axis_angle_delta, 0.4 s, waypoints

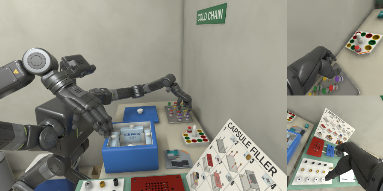R 378 -301 360, 0 0 -100, 100 0 0, 96, tips 15 -12 123, 21 106 124, 4 106 125, -13 107 122, -28 104 102. L 611 360 107, 0 0 -100, -100 7 0, 18, tips 15 -24 124, 15 -70 125, 6 -43 74, -10 -40 66, -22 -40 59. Base. Camera 661 -688 628, -27 89 -36, 96 27 -6

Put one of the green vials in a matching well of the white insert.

right position: 0.0 0.0 0.0; rotation: 0.43 0.90 -0.11 0.1; thumb: 0.0 0.0 0.0
left position: -4.3 13.1 -2.2; rotation: 0.02 -0.01 1.00 10.9; thumb: 0.0 -0.1 0.0; index: 0.0 0.0 0.0; middle: 0.0 0.0 0.0; ring: 0.0 0.0 -0.1; little: 0.1 0.1 0.1
base: 0.0 0.0 0.0
